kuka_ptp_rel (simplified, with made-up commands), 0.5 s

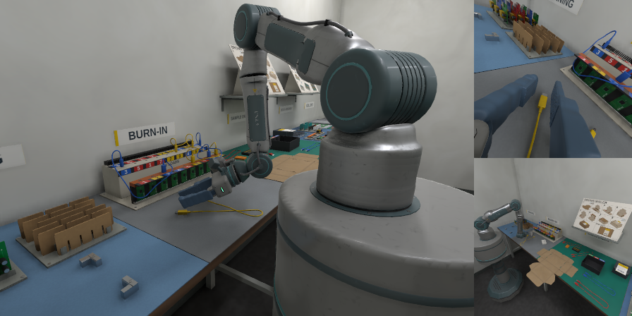R joints 30 61 129 116 71 -16, 517 -41 857, 74 55 -39, 63 -77 10, 28. Torso joints 244. Base. Camera -19 468 1177, 54 -80 -27, -83 -56 0

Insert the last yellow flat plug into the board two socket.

PTP_REL {A1 -0.39, A2 2.80, A3 -1.96, A4 0.51, A5 0.31, A6 -0.16}
